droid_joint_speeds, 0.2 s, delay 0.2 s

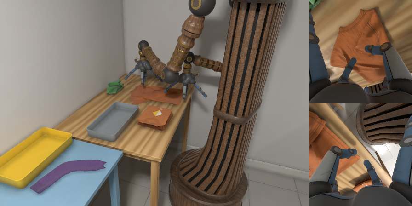R joints -18 -20 -28 125 -10 -107 -73, 262 17 872, 0 0 -100, -43 90 0, 38, tips 0 -29 179, 146 0 158, 0 28 179, -146 0 157. L joints 2 18 -26 92 8 -107 147, 625 57 894, 0 0 -100, 52 -85 0, 45, tips 0 32 179, 145 0 158, 0 -33 179, -146 0 157. Torso joints 529. Base. Camera -482 1291 1580, 55 -69 -47, -77 -63 2

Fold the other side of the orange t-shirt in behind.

[-0.07, 0.08, -0.03, -0.07, 0.02, -0.02, -0.16, 0.81, 0.000, 0.000, 0.000, 0.000, 0.000, 0.000, 0.000, 0.000, 0.000, 0.000, 0.000, 0.000, 0.37, -0.11, -0.13, 0.23, 0.01, -0.10, -0.11, 0.84, 0.000, -0.011, -0.002, -0.009, 0.000, 0.006, 0.000, 0.013, -0.004, 0.007, 0.000, 0.005, -0.001, 0.000, 0.000, 0.00]
